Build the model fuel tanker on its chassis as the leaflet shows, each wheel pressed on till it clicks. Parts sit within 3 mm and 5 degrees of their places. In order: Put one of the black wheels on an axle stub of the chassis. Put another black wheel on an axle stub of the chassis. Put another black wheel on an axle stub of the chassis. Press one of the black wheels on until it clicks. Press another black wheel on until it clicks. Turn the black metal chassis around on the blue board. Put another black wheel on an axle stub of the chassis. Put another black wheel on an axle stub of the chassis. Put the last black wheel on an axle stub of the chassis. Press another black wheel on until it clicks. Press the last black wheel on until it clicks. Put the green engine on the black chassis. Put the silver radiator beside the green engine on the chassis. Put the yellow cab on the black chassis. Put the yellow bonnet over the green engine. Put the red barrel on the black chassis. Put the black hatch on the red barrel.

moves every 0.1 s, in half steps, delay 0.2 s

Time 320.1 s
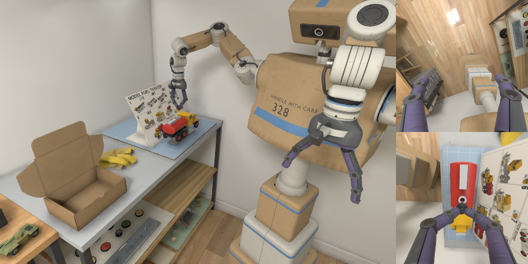C526 R471613553500600500412500547007t500488646i500512647e521523558 L562576352501600500433500574126t500575646i500426647e615503343

R503536503
R504530501
R504522498499500501500
R503510500
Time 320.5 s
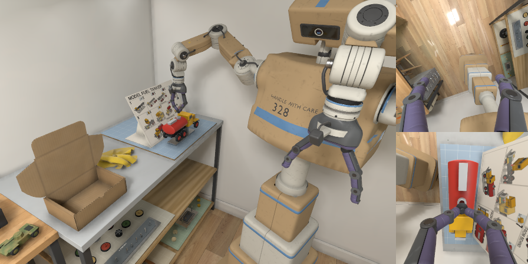C526 R471620553499600500412499547007t500488646i500512647e520526559 L562576352501600500433500574126t500575646i500426647e615503343

R503500500
hold
hold
hold
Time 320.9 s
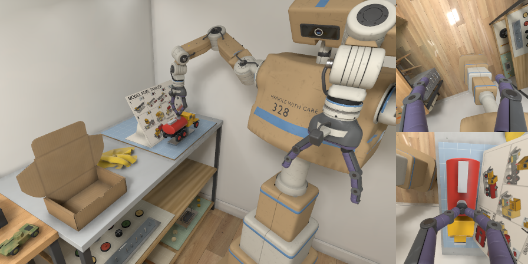C526 R471623553499600500412499547007t500488646i500512647e519527559 L562576352501600500433500574126t500575646i500426647e615503343

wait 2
R503498500501500501500
hold
R501502499
R501504499501500499500
R503506500
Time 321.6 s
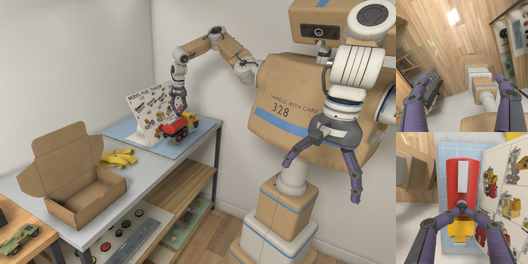C526 R471623553499600500412499547007t500488646i500512647e520527560 L562576352501600500433500574126t500575646i500426647e615503343

R503506500
R503506500
R503506500
hold
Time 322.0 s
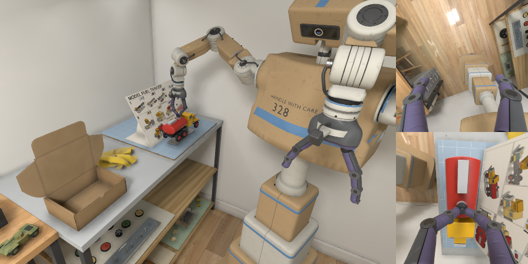C526 R470625553499600501412499547007t500488646i500512647e518528559 L562576352501600500433500574126t500575646i500426647e615503343

hold
hold
hold
hold
Rt500504498i500495498
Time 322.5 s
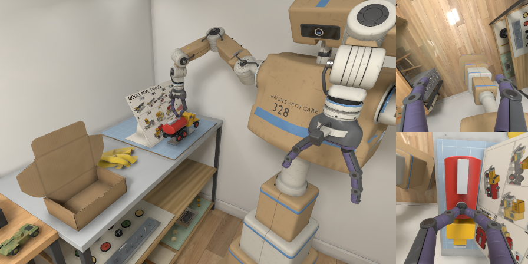C526 R470626553499600501412499547007t500488646i500512647e518529559 L562576352501600500433500574126t500575646i500426647e615503343

Rt500501500i500499500
Rt500498500i500502500
Rt500496500i500504500
Rt500494500i500506500
Rt500494500
Rt500497500i500502500
